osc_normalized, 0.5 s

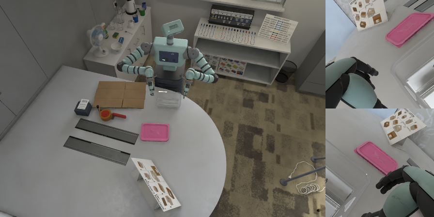R 428 -90 1206, -2 17 -99, 100 8 0, 49, tips 13 9 104, 18 70 106, 4 70 105. L 404 194 1204, 2 -17 -98, -100 -9 0, 61, tips 12 11 103, 13 -88 104, 5 -37 67. Base. Camera 1660 230 2758, -56 -11 -82, -16 99 -2

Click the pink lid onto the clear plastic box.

[0.156, -0.020, -0.033, 0.101, -0.043, -0.069, 0.06, -0.001, 0.036, 0.000, 0.000, -0.023, 0.000, 0.000, -0.029, 0.000, 0.201, -0.110, -0.013, 0.000, 0.001, -0.042, -0.15, 0.000, -0.061, 0.006, 0.000, 0.077, 0.006, -0.004, -0.004, -0.021, 0.000, 0.000, 0.000]
